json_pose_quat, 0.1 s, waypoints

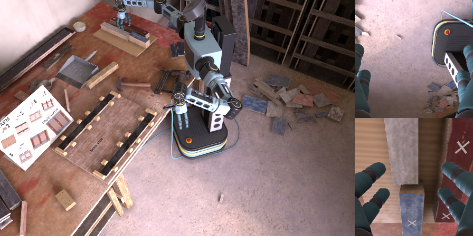R 425 -659 921, 1 -1 -100, -78 -62 0, 65, tips 19 -41 131, 19 40 131, -19 41 131, -19 -41 131. L 309 421 1043, 0 0 -100, 0 -100 0, 112, tips 19 66 131, 19 -66 131, -19 -66 131, -19 66 131. Base. Camera 604 1352 2382, -17 -56 -81, -95 30 -1
{"right": {"position": [0.425, -0.659, 0.921], "rotation": [0.003, 0.900, -0.435, 0.009], "gripper": 0.065, "thumb": [0.019, -0.041, 0.131], "index": [0.019, 0.040, 0.131], "middle": [-0.019, 0.041, 0.131], "ring": [-0.019, -0.041, 0.131]}, "left": {"position": [0.309, 0.421, 1.043], "rotation": [0.000, 1.000, 0.000, -0.001], "gripper": 0.112, "thumb": [0.019, 0.066, 0.131], "index": [0.019, -0.066, 0.131], "middle": [-0.019, -0.066, 0.131], "ring": [-0.019, 0.066, 0.131]}, "base": [0.000, 0.000, 0.000]}

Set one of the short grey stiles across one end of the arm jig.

{"right": {"position": [0.451, -0.667, 0.900], "rotation": [0.021, 0.903, -0.427, 0.044], "gripper": 0.064, "thumb": [0.019, -0.041, 0.130], "middle": [-0.019, 0.040, 0.131], "ring": [-0.019, -0.040, 0.131]}, "left": {"position": [0.310, 0.421, 1.043]}}
